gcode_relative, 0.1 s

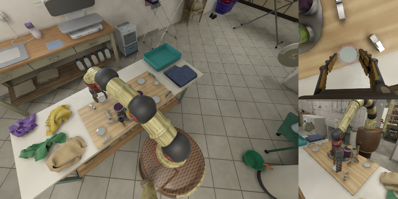R 774 167 57, 0 0 -100, 26 97 0, 76. Camera 39 155 1003, 41 -31 -85, -59 -80 1

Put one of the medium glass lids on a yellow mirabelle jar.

G91 G1 X-8.2 Y-16.1 Z13.0 A0.0 B0.0 C0.0 S66.2
